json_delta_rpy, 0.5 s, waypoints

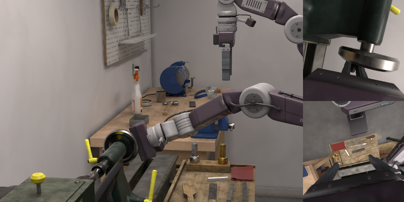R 429 -197 410, 0 0 -100, 0 100 0, 110. L 785 42 189, 93 14 -34, 35 0 94, 17. Camera 334 1461 646, 21 -96 -19, -98 -21 -2

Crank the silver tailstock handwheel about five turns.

{"right": {"position": {"x": -2.3, "y": 0.5, "z": 1.2}, "rotation": {"roll": 0.0, "pitch": -0.1, "yaw": 0.0}}, "left": {"position": {"x": -70.1, "y": 0.5, "z": -2.0}, "rotation": {"roll": 0.1, "pitch": -0.2, "yaw": 0.0}, "grip": 0.12}}
